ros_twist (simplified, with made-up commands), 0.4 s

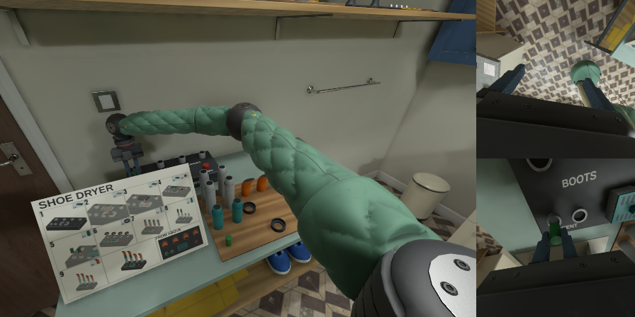R 946 -94 135, -21 3 -98, -17 -99 0, 21. L 528 694 539, 0 0 -100, 0 -100 0, 110. Base. Head -35 33. Camera 136 -46 660, 68 -49 -54, -58 -81 1

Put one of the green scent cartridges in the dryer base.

right_twist: {linear: {x: 0.002, y: 0.001, z: -0.016}, angular: {x: 0.00, y: 0.00, z: 0.00}}
right_gripper: {position: 0.010}
left_twist: {linear: {x: -0.001, y: -0.001, z: 0.001}, angular: {x: 0.00, y: 0.00, z: 0.00}}
left_gripper: {position: 0.110}
cmd_vel: {linear: {x: 0.000, y: 0.000}, angular: {z: 0.002}}
head: {pan: 0.00, tilt: 0.00}
